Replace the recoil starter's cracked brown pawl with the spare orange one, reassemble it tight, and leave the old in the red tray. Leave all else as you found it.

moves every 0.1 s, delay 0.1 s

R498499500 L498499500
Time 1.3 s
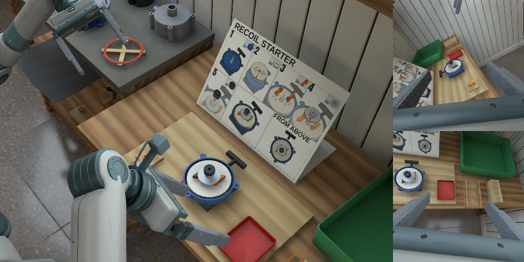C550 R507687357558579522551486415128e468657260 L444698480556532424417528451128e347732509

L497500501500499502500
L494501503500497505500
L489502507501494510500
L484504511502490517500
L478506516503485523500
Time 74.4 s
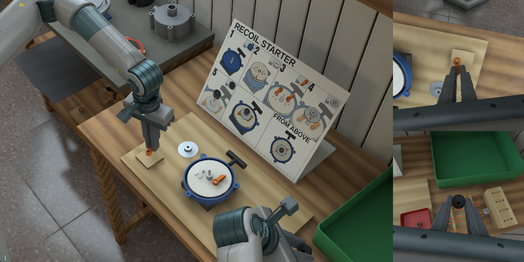C550 R561725356560577522534500406029e512686258 L473753449500600500413500550009e408662499

L517473484500440499500
L521477482500439499500e522481480
L524481480500439499500e525481477
L526485479500439499500e528483474
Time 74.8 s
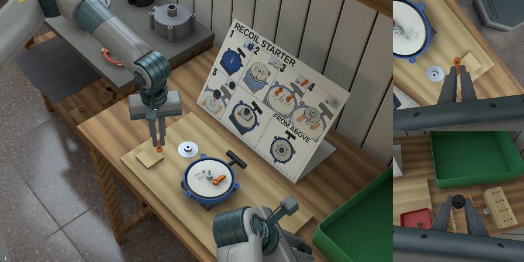C550 R561725356560577522534500406029e512686258 L479743444500600501402500478009e413655494

L526489478500440499500e528486473
L526492478500440499500e527488473
L525495479500439499500e527489472
L525497479500439499500e526490472
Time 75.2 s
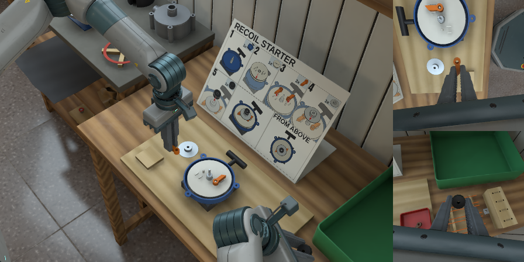C550 R562725356560577522534500406029e512686258 L488739437500600501439501421009e421650485

L524498480500439499500e525491471
L524499480500439499500
L523500480500440499500
L521502482500446499500
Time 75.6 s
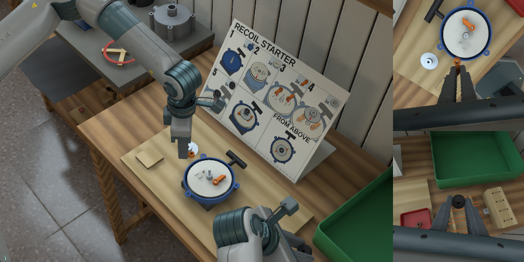C550 R562725356560577522534500406029e512686258 L497738430499600501504501400009e429646476

L518505484500453499500
L514511489500465500500
L509516493500475500500
L504519496500486500500
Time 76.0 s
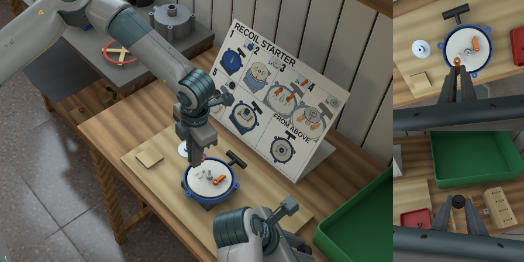C550 R562725356560577522534500406029e512686258 L503740425499600501556501417009e436645468

L501518498
L499515500500498499500
L499511500
hold
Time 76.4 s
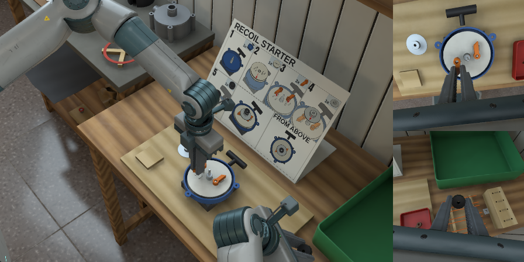C550 R562725356560577522534500406029e512686258 L505746424499600501566501425009e438648467

hold
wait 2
L498500500
L498501501
L498503501
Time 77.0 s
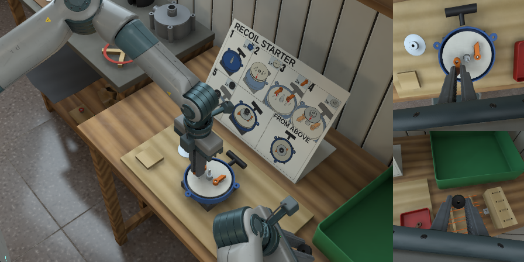C550 R562725356560577522534500406029e512686258 L505748424500600500566500425009e438649467

L499504501
L499505500
L499505500
L499505500
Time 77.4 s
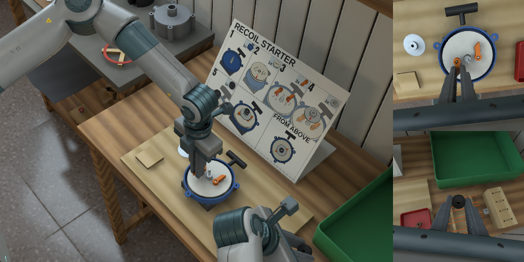C550 R562725356560577522534500406029e512686258 L505749424500600500566501425009e439649467

L499505500
L498505500
L498504500
L498503500
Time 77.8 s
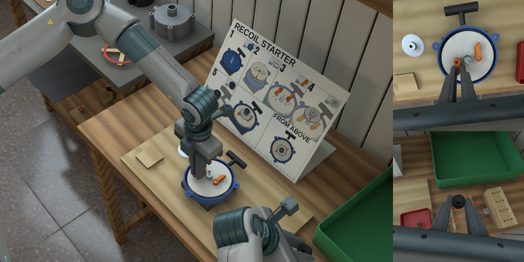C550 R562725356560577522534500406029e512686258 L505751424500600500566500425009e439650467

hold
hold
hold
hold
L499500501499500500510
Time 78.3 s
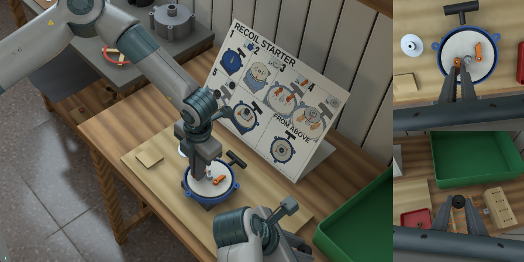C550 R561725356560577522534500406029e512686258 L505752424500600500566500425009e439651467

L499500501499500500507
hold
L499499500500500500500
hold
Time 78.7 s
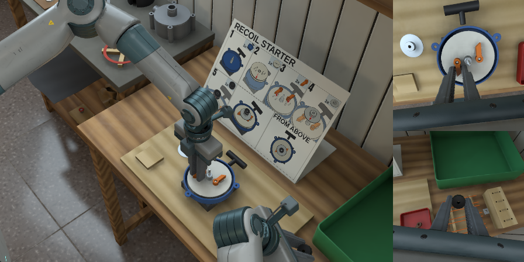C550 R562725356560577522534500406029e512686258 L505752424500600500566500425016e439651467

hold
hold
L498496501
L498493501
L498486502e498491498
